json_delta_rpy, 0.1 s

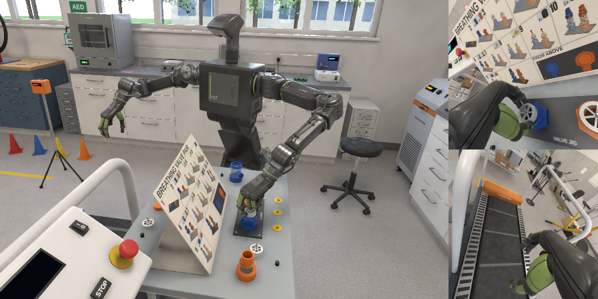R 454 -363 181, 1 3 -100, 99 -15 1, 64, tips 15 7 124, 24 86 126, 6 86 125, -10 41 66, -22 39 59. L 518 359 76, 0 3 -100, -78 62 2, 32, tips 15 -23 124, 23 -71 125, 6 -70 125, -10 -43 56, -22 -42 51. Base. Camera 1289 674 692, -79 -44 -43, -50 87 3

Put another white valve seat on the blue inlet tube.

{"right": {"position": {"x": -0.2, "y": -0.3, "z": 0.0}}, "left": {"position": {"x": 0.1, "y": 0.0, "z": -2.9}, "rotation": {"roll": -0.7, "pitch": 0.5, "yaw": 0.0}, "grip": 0.18}}
